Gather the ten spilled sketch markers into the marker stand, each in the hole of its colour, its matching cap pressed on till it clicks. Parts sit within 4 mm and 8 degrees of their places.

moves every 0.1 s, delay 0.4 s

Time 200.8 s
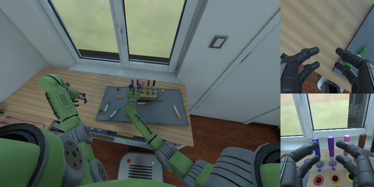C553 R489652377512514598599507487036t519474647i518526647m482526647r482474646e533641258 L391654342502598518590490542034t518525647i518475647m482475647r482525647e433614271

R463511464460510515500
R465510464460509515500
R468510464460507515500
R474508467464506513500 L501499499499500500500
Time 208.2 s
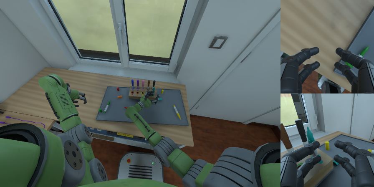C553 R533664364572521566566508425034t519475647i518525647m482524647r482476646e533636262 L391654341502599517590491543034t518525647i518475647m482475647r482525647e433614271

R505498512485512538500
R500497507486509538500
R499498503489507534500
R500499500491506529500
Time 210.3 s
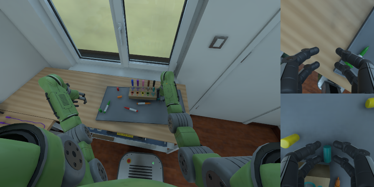C553 R546680367500600500511500401023t519481647i518520646m482519646r482480646e549621290 L391654341501599517590491543034t518525647i518475647m482475647r482525647e433614270

Rt500505500i500495500m500501500
Rt500505500i500495500m500500499
Rt500505500i500495500
Rt500505500i500495500
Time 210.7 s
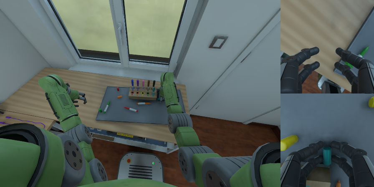C553 R546682367500600500511500401011t519487647i518514646m482516647r482484647e549622290 L391654341502599517590491543034t518525647i518475647m482475647r482525647e433614270

Rt500501500i500497500
R500499499t500504498i500493497m500493498r500508497
R500494499t500510494i500485492m500484494r500517493
R501486500501500499500t500516491i500477486m500476489r500525488
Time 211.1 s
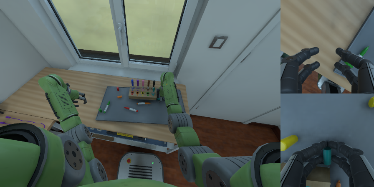C553 R546682367500600500511500401000t519493647i518509647m482516646r482484647e549622290 L391654341502599517590491543034t518525647i518475647m482475647r482525647e433614270

R504473501504499492500
R506462502507498484500m500477489
R503455502511496475500i500479488
R499453502514494467500
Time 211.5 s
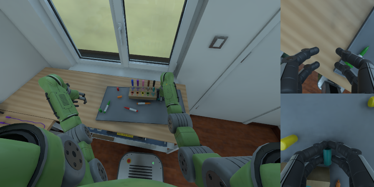C553 R546680367501600500511500401000t519495646i518506646m482515646r482486646e549621290 L391654341502599517590491543034t518525647i518475647m482475647r482525647e433614270

R492456503515492463500
R486462502514490462500t500508495i500487493m500486494r500514494
R481469502514489462500t500500499i500498499m500496499r500504499
R476474501514487462500t500499499i500499499m500497499r500503499
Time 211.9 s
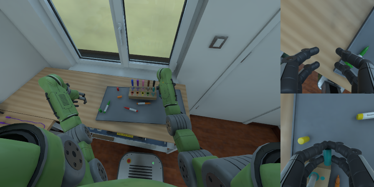C553 R549667368522597510515507401000t519496646i518506645m482514646r482486646e544619286 L390654341501599517590491543034t518525647i518475647m482475647r482525647e433614270

R472480502513486462500i500499499
R470484502513486464500i500499499
R472489502513487468500
R476493502511488473500
